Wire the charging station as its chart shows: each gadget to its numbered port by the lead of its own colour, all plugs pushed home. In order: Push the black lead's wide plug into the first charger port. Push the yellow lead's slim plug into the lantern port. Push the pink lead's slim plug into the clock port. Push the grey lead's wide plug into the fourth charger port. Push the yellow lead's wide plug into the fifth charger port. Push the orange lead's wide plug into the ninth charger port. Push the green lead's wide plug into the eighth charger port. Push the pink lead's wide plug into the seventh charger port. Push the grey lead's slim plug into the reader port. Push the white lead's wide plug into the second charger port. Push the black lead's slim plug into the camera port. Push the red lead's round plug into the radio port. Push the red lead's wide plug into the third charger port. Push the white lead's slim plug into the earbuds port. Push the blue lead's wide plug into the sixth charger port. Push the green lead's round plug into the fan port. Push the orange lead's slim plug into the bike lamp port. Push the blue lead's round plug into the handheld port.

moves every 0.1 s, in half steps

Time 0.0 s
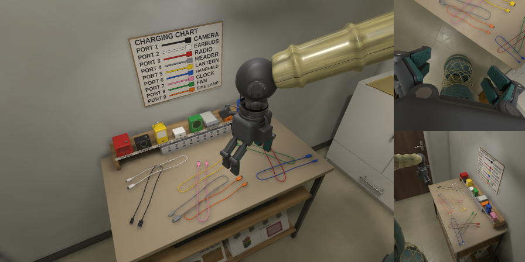C540 R525621353500600500578500563112e637522331

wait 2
R502500502 B500500501
B501500503
R504500500 B501500504
R504500500500502500500 B501500506
R506500502 B501500507
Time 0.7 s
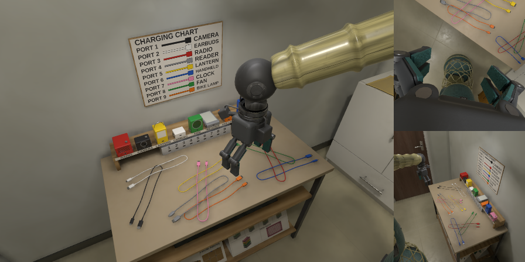C540 R525621353500600500577500564112e636522331

R508500506500502500500 B501500508
R510500508500502500500 B502500509
R512500508500504500500 B502500511
R514500510 B502500512
R514500512500504500500 B502500513
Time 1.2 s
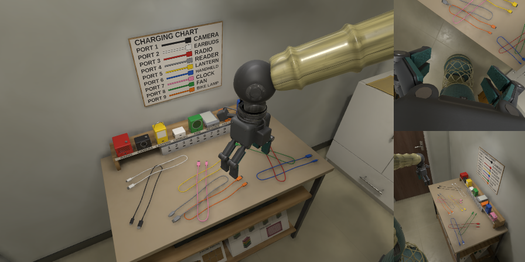C540 R524621351500600500576500565112e636521332

R516498516500506500500 B503500514
R518500516 B503500515
R520500516500504500500 B503500516
R522500518500506500500e518496510 B503500517
R524498520500508500500e522498518 B503500518
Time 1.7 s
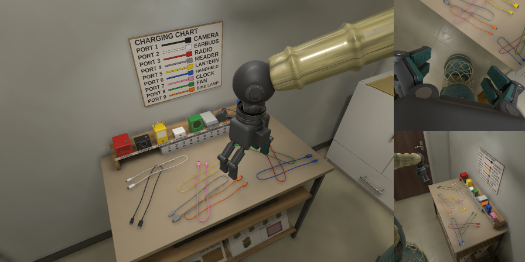C540 R523621350499600500576501565112e635520335

R524500522500506498500e524498526 B504500519
R526500522500506498500e524498530 B504500520
R526502522500508500500e526498530 B504500521
R528500524502508500500e530500532 B504500522
R530498526502508500500e529500536 B504500522
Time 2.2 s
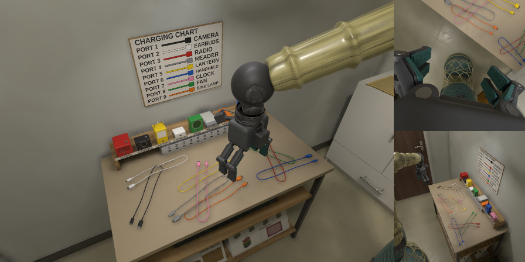C540 R522621349500600500575500566112e635520344

R530500528500508500500e531500538 B504500523
R532500528500508500500e531502540 B504500523
R532500528500510498500e531504542 B504500524
R532498530500510500500e531506544 B505500524
R534500530500508500500e533506548 B505500525
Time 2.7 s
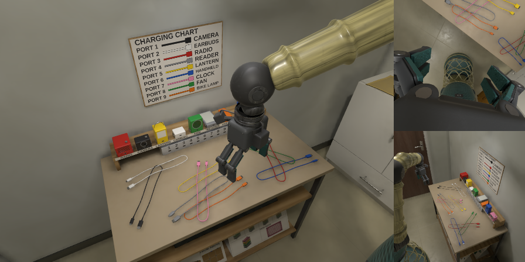C540 R522620349499600500575500566112e635521357

R534502530500508498500e533508548 B504500525
R534500530500510498500e533510550 B504500525
R536500531500510500500e535512553 B505500525
R536500535500510500500e537514555 B505500525
R534500534500510500500e535516555 B505500525
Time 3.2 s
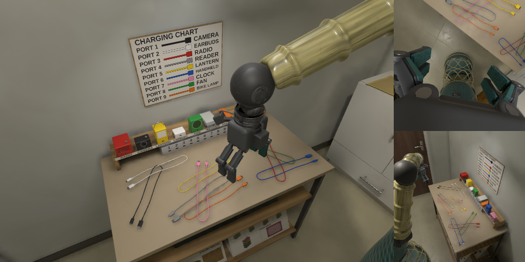C540 R522621349500600500575501566112e634524373

R534498532502510500500e533518556 B505500525
R534500530502510498500e533520556 B505500525
R536502533500510498500e531524556 B504500525
R534500532500510500500e533524556 B504500524
R536498531500510500500e531526556 B505500524
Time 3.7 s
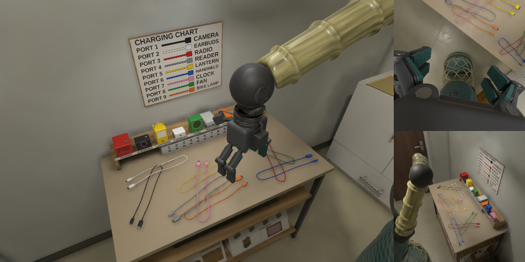C540 R522621349499600500575500566112e631529389

R534500530500510498500e531528554 B505500524
R530502532500508498500e527528552 B504500523
R532500530500508500500e527530552 B504500522
R532500528500510500500e527530552 B504500521
R532500528500510498500e525532548 B504500521
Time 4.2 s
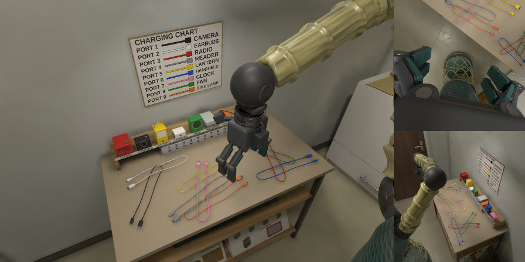C540 R522621349499600500575501566112e626537405

R528500528502508498500e523532546 B504500520
R528500526502508500500e523532544 B503500520
R528500526500508500500e523530542 B503500519
R528500524500506500500e521530540 B503500517
R524500524500506500500e519530538 B503500516
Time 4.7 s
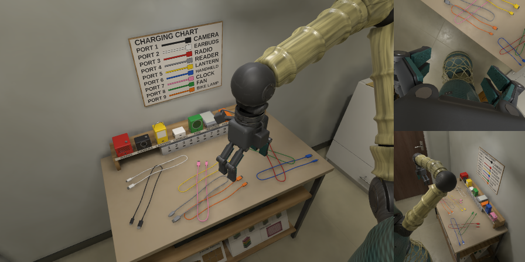C540 R522621349499600500575501566112e621546418

R524500522500508498500e518530534 B503500515
R522500520500508498500e518528530 B503500514
R520500518500506500500e516526528 B503500513
R520500518500504500500e514524526 B502500513
R518500516502504500500e512522524 B502500511
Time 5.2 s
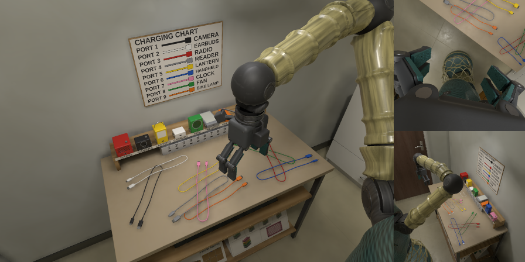C540 R523621350500600500576501565112e617554426

R516500514502506500500e512522520 B502500510
R514498514e512520518 B502500508
R514498512500504498500e510516516 B501500507
R512500510e510514514 B501500506
R510500508500502500500e508512510 B501500504
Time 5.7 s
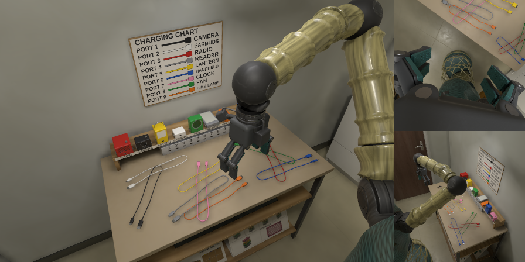C540 R524621351500600500576500565112e614559431

R506500508500502500500e508508508 B501500503
R506500506500502500500e506506506
R504500504500502500500e504504504
R502498502e502504502
R502500502
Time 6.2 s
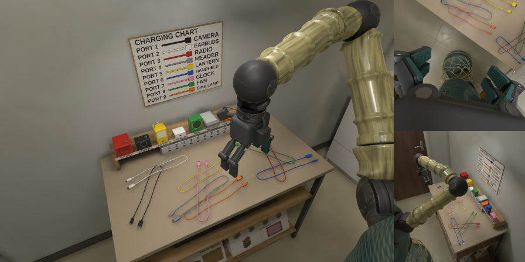C540 R524621352500600500577500564112e615561433

hold
hold
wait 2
R494502500500498500500
R484504500498494500500
R472510500498488500500e480492492
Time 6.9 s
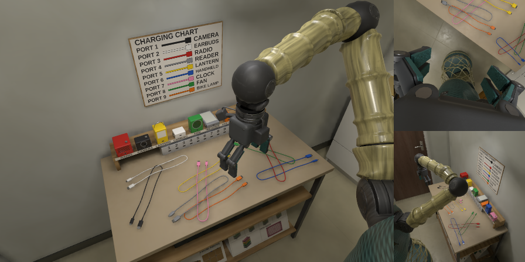C540 R523621353500600499576501565112e614561433

R462514499498482498500e472486488
R452518499498478498500e464488485
R440526501498474500500e456490483
R432532503496472500500e450488481
R426538505496468500500e442488481
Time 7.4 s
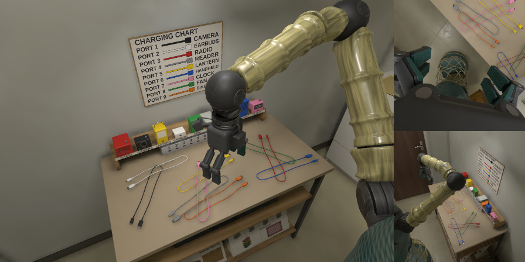C540 R509627353502600497560501580112e603558428

R420544505498464502500e436490479
R414550507498462502500e430492475
R412556509498458502500e428496473
R412562511500458504500e426500473
R414568511500458504500e426502473
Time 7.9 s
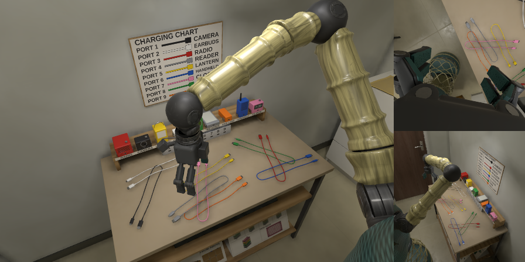C540 R486641355503600496527503596112e583556421

R418568511500458504500e426506473
R422568513502458504500e430508473
R428568513502460506500e432510473
R436566511502464506500e440512475
R444560511502466504500e444514477
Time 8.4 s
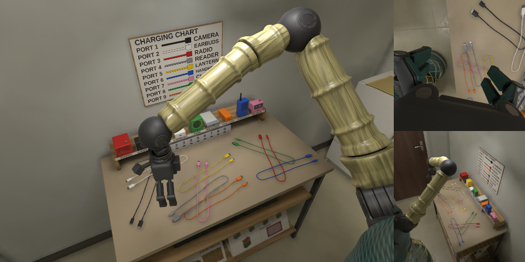C540 R466660359502600498489502599112e563559414

R452554507502470504500e452514479
R460544507502474504500e460512481
R470536506502480502500e470510486
R480524504502486502500e478506490
R488514500502492502500
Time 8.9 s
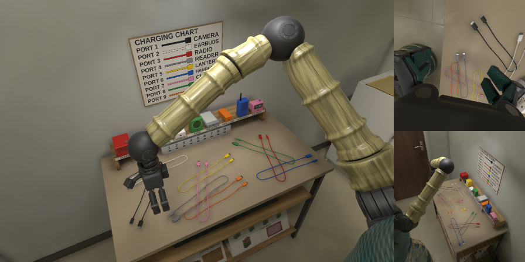C540 R456671360501600500468501595112e553562409

R496504500
hold
hold
hold
R494484500500492502460
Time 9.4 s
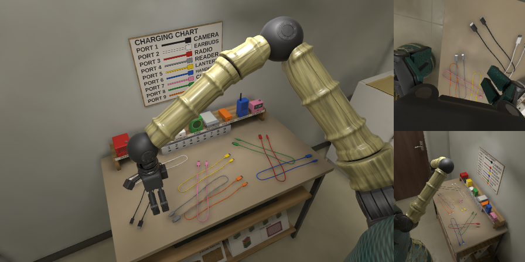C540 R455672361500600500466500594112e552562409

R484474504500480502460
R466502512498456502460
R446544517498430502460e458568531
R432572521496416502464e445588535
R432578523496414504500e444592531
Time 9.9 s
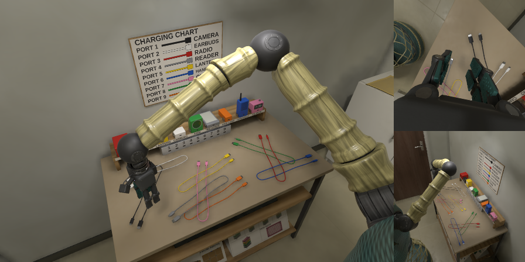C540 R444677364499600498426501568033e545574415

R436578519496414504500e446590523
R440576517496422504500e450586515
R456570513496444502500
R476558510498466502500
R490536502
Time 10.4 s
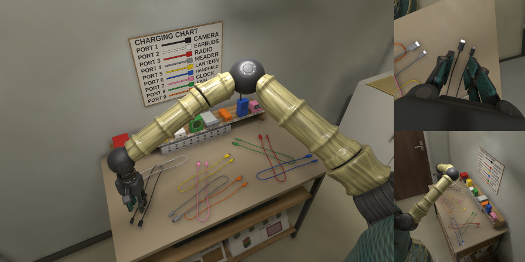C540 R431696368500600494401501515032e533594418

R498520498500496502500
R500510498
hold
hold
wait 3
R500498498
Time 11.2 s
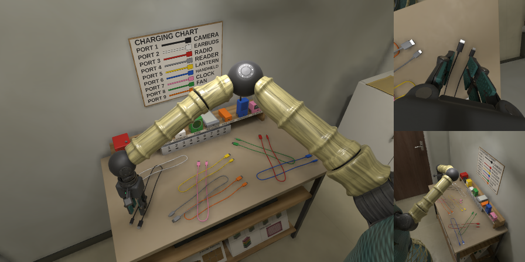C540 R430699368499600494401500513032e532595418

hold
hold
hold
R504520496500502500490
R506540494500504500500
R506552494500504500500e490522504
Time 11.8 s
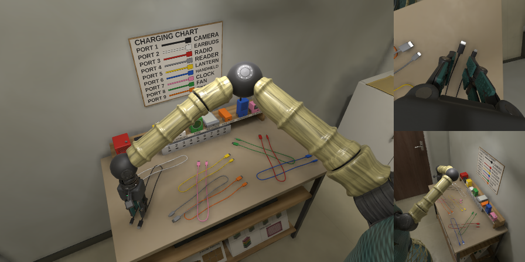C540 R431703367499600494401500514022e531596417

R506548496500504502500e490522504
R504536496500504502500e494516502
R502520498
R500508498
hold
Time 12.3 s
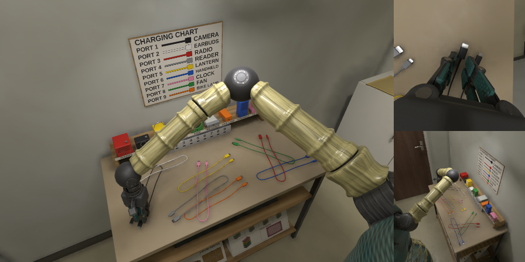C540 R432711367499600494401500517022e530600418

hold
hold
R500502498
hold
R500504498
hold
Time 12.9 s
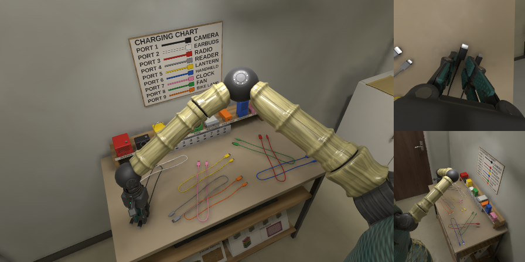C540 R432712366499600494401500517022e529600418

R500502500
R500502500
hold
R502502498
R502502498
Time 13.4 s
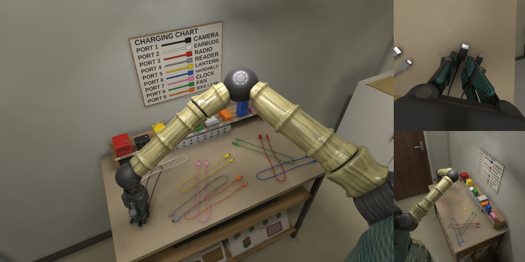C540 R432713366499600494401500517022e529601418

R500502500
R500502500
R500504500
hold
R500500500
hold
hold
R500500498
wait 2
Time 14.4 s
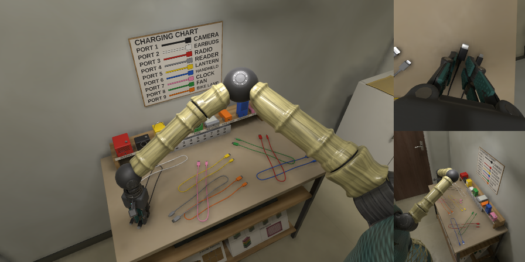C540 R432713366499600494401500517022e529601417

R500500498500500498478
hold
R500500500
R500496500
R500480500
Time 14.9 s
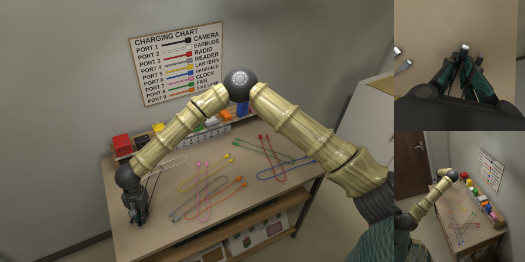C540 R432713366499600494401500517015e529601417

R502460502500502500500
R508440516500518500500
R515432536500540500500
R525452558500562500500e548464525
R529480572500576500500e550472529
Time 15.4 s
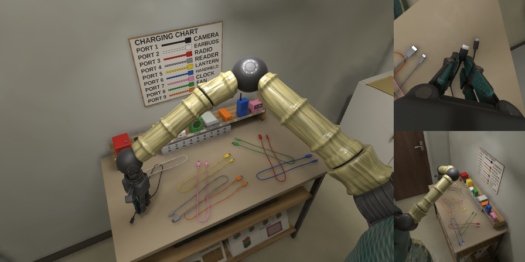C540 R435700374497600494410500543015e537592420

R531498576500582498500e544474523
R531500576500582498500e542470517
R533498576502582500500e540470513
R533496578502582500500e540470511
R533498578500584500500e536470507
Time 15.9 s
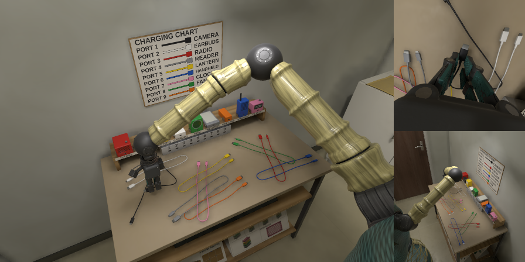C540 R443699395494600497465501594015e549585425

R531498576500584500500e530470500
R531498574502582498500e526470496
R531498576502582498500e522470494
R533498576502582500500e520472492
R533498578502582500500e516474490
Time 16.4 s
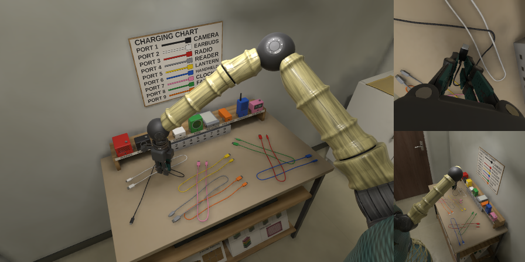C540 R451699416494600502541501591015e556577425

R533498578502584498500e512476488
R529500576502582498500e504480488
R521516572502568500500
R513532562500550500500
R503540546500528500500
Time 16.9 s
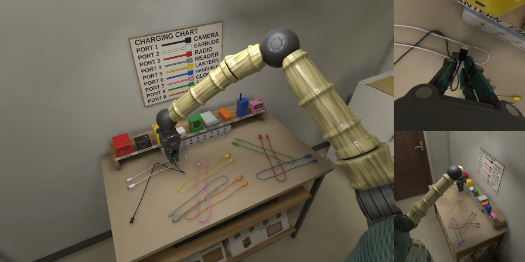C540 R458702436497600505589501546015e557575424

R496536528502512500500
R496524514
R498514506
hold
R500502500
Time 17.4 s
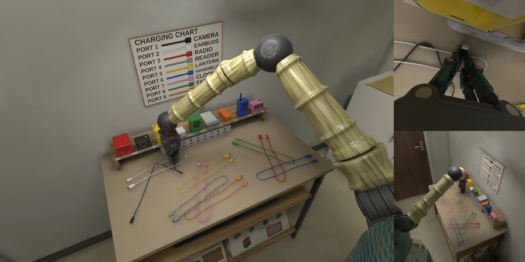C540 R457709441497600506591501541015e554578425

hold
hold
hold
hold
hold
R498498500
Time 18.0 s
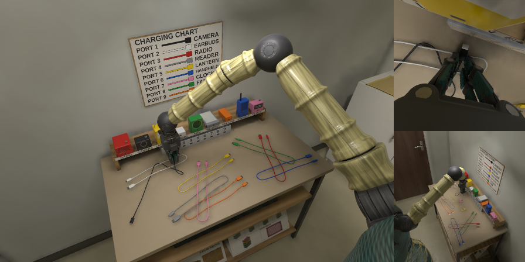C540 R457709441497600506591501542015e554578425

R498498504
R498500508
R496500510502500500500
R496500510
R496498510
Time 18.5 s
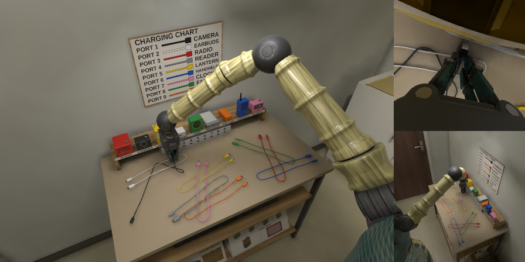C540 R456709443497600506591500541015e553579425

R496498510502500500500
R496498510e502508506
R496500510504500502500e500504504
R496502510506500504500
R496502510510500504500
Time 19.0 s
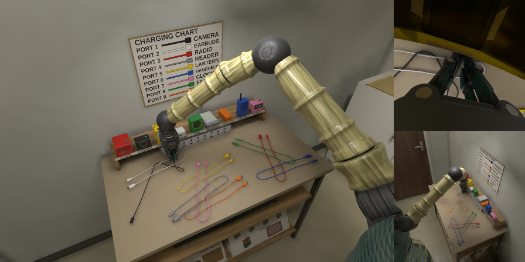C540 R455709445496600509591500542015e553580425

R494502514510500504500
R500502500500500500500
hold
hold
R498498500
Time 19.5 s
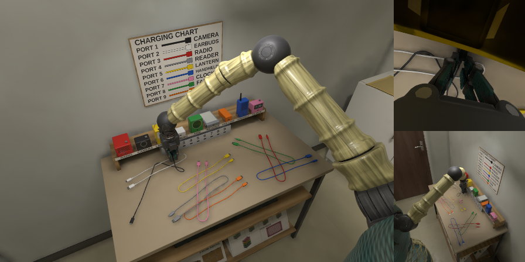C540 R455710445496599510591500542015e552579424

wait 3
R500498498
hold
R500500496
hold
hold
